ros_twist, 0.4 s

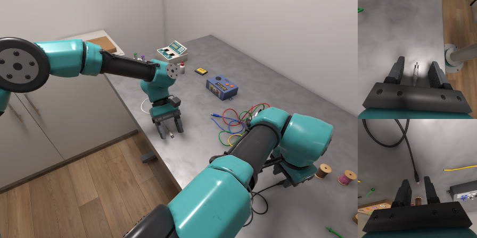R 876 -218 47, 15 -5 -99, 32 95 0, 32. L 736 130 23, -16 -70 -70, -97 23 0, 56. Camera 466 -251 567, 44 55 -72, 78 -63 0

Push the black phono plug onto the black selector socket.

right_twist: {linear: {x: -0.001, y: -0.001, z: -0.015}, angular: {x: 0.00, y: 0.00, z: 0.00}}
right_gripper: {position: 0.017}
left_twist: {linear: {x: 0.000, y: 0.000, z: 0.000}, angular: {x: 0.00, y: 0.00, z: 0.00}}
left_gripper: {position: 0.056}
